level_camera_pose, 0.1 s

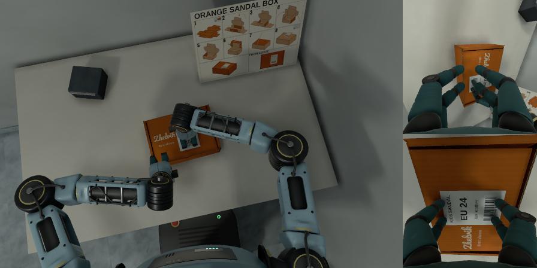R -56 1014 236, -2 100 4, 26 4 -97, 86, tips 19 -51 131, 19 51 131, -19 49 131, -19 -53 130. L -127 927 103, -11 90 42, -24 -43 87, 18, tips 19 17 131, 19 -17 131, -19 -17 132, -19 17 131. Base. Camera 1118, 0 98 22, 100 0 0
R486754309498600504526504403086t500500500i500500500m500500500r500500500 L468732276489590542476457587018t500500500i500500500m500500500r500500500 B500500500

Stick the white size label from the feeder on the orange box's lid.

R488744309499600505526505403086t500501500i500501500m500506500r500502500 L460732275492594532475467591018i500499500
